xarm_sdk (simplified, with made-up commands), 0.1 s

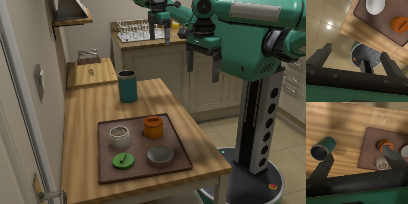R 488 -115 362, 0 0 -100, 0 100 0, 110. L 587 285 346, 0 0 -100, 0 -100 0, 110. Base. Camera 1139 904 661, -45 -77 -45, -85 53 -4
right.set_servo_cartesian([488.1, -115.3, 361.8, 180.0, -0.1, 180.0])
right.set_gripper_position(850)
left.set_servo_cartesian([586.7, 284.6, 346.4, -180.0, 0.1, 0.1])
left.set_gripper_position(850)
base.move(0.0, 0.0, 0.0)

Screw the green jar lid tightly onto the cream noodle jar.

right.set_servo_cartesian([488.3, -115.6, 361.8, 180.0, -0.2, 180.0])
left.set_servo_cartesian([586.8, 284.2, 346.5, -180.0, 0.1, 0.1])
base.move(12.3, 53.8, 0.9)
